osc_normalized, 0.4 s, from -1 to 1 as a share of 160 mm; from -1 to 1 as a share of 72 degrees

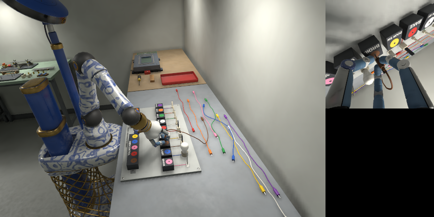R 449 -192 80, 54 31 -79, 59 53 61, 14, tips 0 -23 146, 13 0 144, -10 0 143. Base. Camera 412 -934 702, 4 85 -52, 99 -9 -7

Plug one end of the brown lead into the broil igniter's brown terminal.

[0.000, 0.000, -0.050, 0.000, 0.000, 0.000, 1.00, 0.000, 0.000, 0.000, 0.000, 0.000, 0.000, 0.000, 0.000, 0.000, 0.000, 0.000, 0.000]
